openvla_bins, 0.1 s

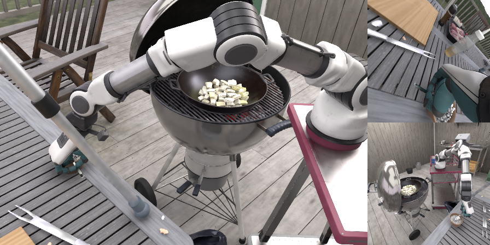R -296 125 998, 9 58 81, -86 46 -23, 0, tips 17 38 106, 19 53 108, 7 44 70, -10 41 62. Camera 1508, 5 -80 -60

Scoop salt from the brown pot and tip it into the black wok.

128 128 127 125 124 131 0 128 128 128 128 128 128 128 128 128 128 128 128
